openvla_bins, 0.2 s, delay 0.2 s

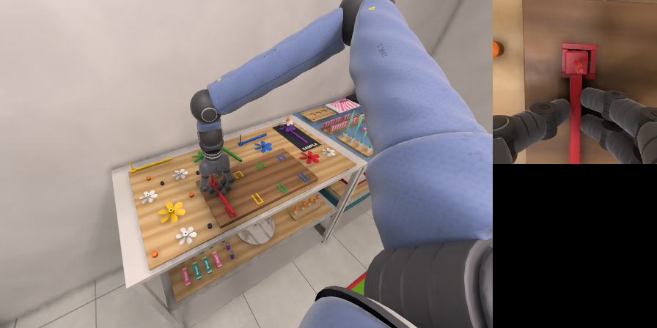R -113 101 805, -1 73 68, 87 -33 37, 8, tips 0 -15 176, 15 14 177, -15 16 178. Base. Head -28 41. Camera 660, 0 -75 -66

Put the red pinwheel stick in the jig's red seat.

128 129 128 128 128 128 0 128 128 128 128 128 128 128 128 128 128 128 128 128 128
